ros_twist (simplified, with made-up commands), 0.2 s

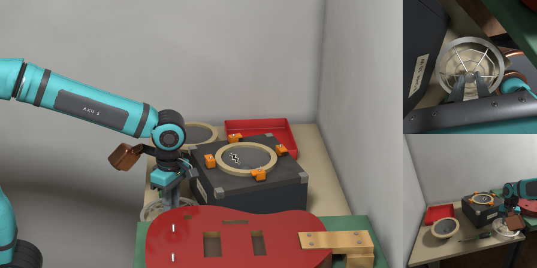R 431 -224 823, 0 0 -100, -93 -36 0, 24. Base. Camera -357 -1456 1814, 52 72 -47, 81 -59 -2

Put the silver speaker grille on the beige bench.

twist: {linear: {x: 0.004, y: -0.002, z: -0.048}, angular: {x: 0.00, y: 0.00, z: 0.00}}
gripper: {position: 0.000}
cmd_vel: {linear: {x: 0.000, y: 0.000}, angular: {z: 0.00}}
